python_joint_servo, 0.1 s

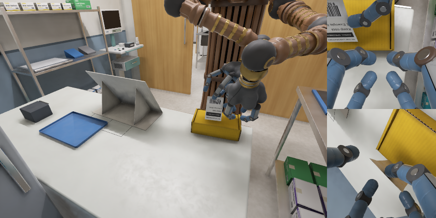R joints 6 97 -113 105 71 -101 23, 637 -7 187, 39 -50 -77, 31 86 -40, 100, tips 0 -60 179, 18 4 181, 0 60 179, -22 1 180. L joints 18 79 -85 58 96 -106 1, 739 95 178, -42 -2 -91, -68 67 30, 31, tips 0 25 179, 25 0 179, 0 -25 179, -25 0 179. Torso joints 372. Base. Camera 1375 43 549, -78 -35 -52, -38 92 -4
right.servo_j([0.096, 1.688, -1.975, 1.825, 1.247, -1.762, 0.400])
right.gripper.move(0.100)
right.move_thumb(0.000, -0.060, 0.179)
right.move_index(0.018, 0.004, 0.181)
right.move_middle(0.000, 0.060, 0.179)
right.move_ring(-0.022, 0.001, 0.180)
left.servo_j([0.310, 1.381, -1.486, 1.020, 1.667, -1.857, 0.016])
left.gripper.move(0.031)
left.move_thumb(0.000, 0.025, 0.179)
left.move_index(0.025, 0.000, 0.179)
left.move_middle(0.000, -0.025, 0.179)
left.move_ring(-0.025, 0.000, 0.179)
torso.move(0.372)
base.move(0.000, 0.000, 0.000)

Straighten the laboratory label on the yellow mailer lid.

right.servo_j([0.097, 1.688, -1.975, 1.827, 1.246, -1.760, 0.400])
right.gripper.move(0.099)
right.move_thumb(0.000, -0.059, 0.179)
right.move_index(0.018, 0.003, 0.182)
right.move_ring(-0.023, 0.001, 0.180)
left.gripper.move(0.030)
left.move_thumb(0.000, 0.026, 0.179)
